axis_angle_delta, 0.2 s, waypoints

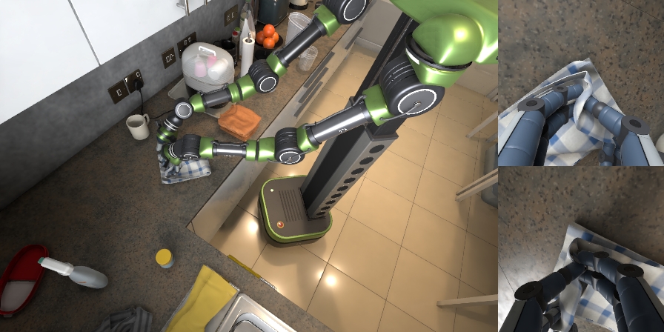R 780 -40 970, 21 8 -97, -78 -59 -22, 0, tips 0 -5 144, 12 5 146, -12 2 146. L 764 54 971, 23 -2 -97, 83 -51 21, 0, tips 0 8 145, 12 -6 147, -12 -4 147. Base. Camera 605 648 1903, -16 -52 -84, -98 17 9

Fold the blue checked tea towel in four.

right position: -0.9 -0.1 0.3; rotation: 0.06 1.00 0.00 1.1; thumb: 0.0 2.6 -1.6; index: 0.0 -2.2 -1.2; middle: 0.0 -2.1 -1.3
left position: -0.9 -0.1 0.4; rotation: 0.06 1.00 0.00 1.4; gripper: 0.0; thumb: 0.0 -2.8 -1.8; index: 0.0 2.3 -1.3; middle: 0.0 2.5 -1.4
base: 0.0 0.0 0.0
